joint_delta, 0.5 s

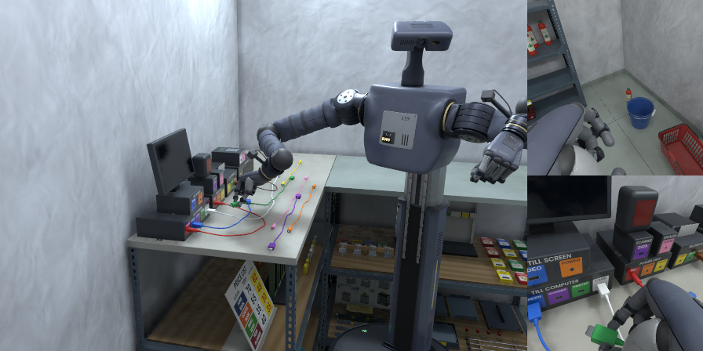R joints 49 57 -67 117 -154 115 -20, 492 -374 91, 47 -13 -87, -23 -97 2, 7, tips 16 30 124, 16 60 126, 7 44 65, -10 42 57, -22 41 52. L joints 120 107 -96 133 -91 68 -121, 399 359 310, 17 -47 -86, -94 -34 0, 15, tips 17 -26 106, 17 -68 108, 7 -44 74, -10 -40 66, -21 -39 60. Torso joints 768. Base. Camera 1485 765 636, -67 -68 -29, -71 70 0

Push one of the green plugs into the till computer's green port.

R690438274336699500730493t501509498i501491497m500501498r500501499l500500500 L501499501499502502500500t500500500i500500500m500500500r500500500l500500500 T499 B500500500
